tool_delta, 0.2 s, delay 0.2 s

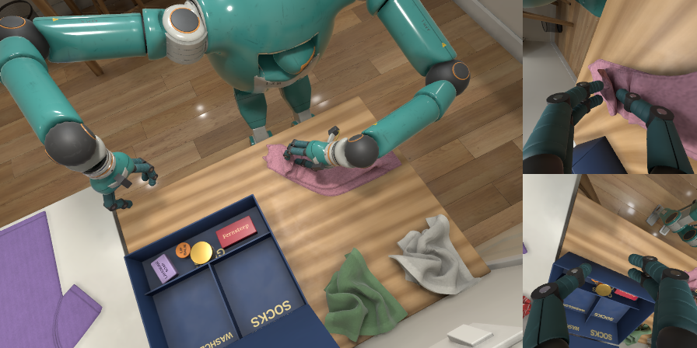R -349 663 244, 0 100 1, 57 -1 82, 52, tips 0 -35 145, 12 34 147, -12 34 147. L 17 814 383, -60 74 31, 65 68 -34, 18, tips 0 18 146, 12 -17 147, -12 -17 146. Base. Camera 852, -9 92 38, 100 9 0

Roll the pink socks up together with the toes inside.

R500500500t500500500i500500500m500500500 L500502495500500500505t500504500i500496500m500496500
